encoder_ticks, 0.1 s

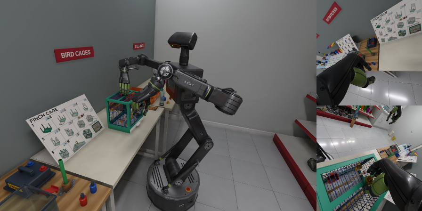R joints 101 50 -95 109 117 -61 -38, 418 -109 279, 4 -2 -100, -2 100 -2, 42, tips 15 18 124, 21 75 125, 4 76 125, -13 76 121, -27 79 109. L joints 75 97 -51 122 89 -77 26, 376 410 353, -1 0 -100, -100 1 1, 10, tips 15 -29 125, 15 -64 126, 6 -43 74, -9 -40 66, -22 -39 60. Torso joints 468. Base. Camera 461 1068 691, -22 -88 -41, -97 22 5
3200,2616,971,3285,3380,1358,1613,42,15,18,124,21,75,125,4,76,125,-13,76,121,-27,79,109,2907,3152,1472,3433,3055,1170,2349,10,15,-29,125,15,-64,126,6,-43,74,-9,-40,66,-22,-39,60,468,0,0,2048

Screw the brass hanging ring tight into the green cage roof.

3153,2536,1018,3160,3485,1181,1301,43,15,18,124,21,75,125,4,76,125,-13,76,121,-28,78,110,2905,3155,1469,3435,3055,1175,2349,10,15,-28,125,15,-64,126,6,-43,74,-9,-40,66,-22,-39,60,470,0,0,2048
